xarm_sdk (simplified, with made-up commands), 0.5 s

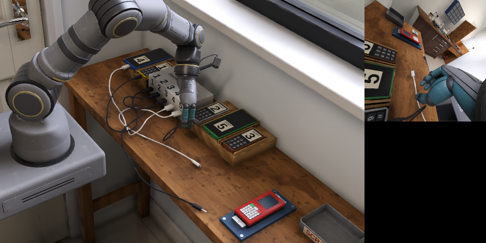R 414 -105 884, 0 0 -100, -63 -77 0, 18, tips 12 24 104, 18 54 105, 3 54 105. Base. Camera -267 -941 1689, 50 63 -60, 81 -59 5
arm.set_servo_cartesian([414.2, -105.3, 884.3, -179.8, -0.1, -39.4])
arm.set_gripper_position(189)
arm.move_thumb(12.2, 23.8, 104.3)
arm.move_index(17.7, 54.4, 104.9)
arm.move_middle(3.1, 54.2, 105.0)
base.move(0.0, 0.0, 0.0)

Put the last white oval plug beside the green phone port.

arm.set_servo_cartesian([399.3, -137.3, 875.7, -180.3, 0.0, -64.1])
arm.set_gripper_position(183)
arm.move_thumb(12.4, 23.7, 104.3)
arm.move_index(17.7, 54.5, 104.8)
arm.move_middle(3.1, 54.0, 105.0)
base.move(0.1, 0.0, 0.0)
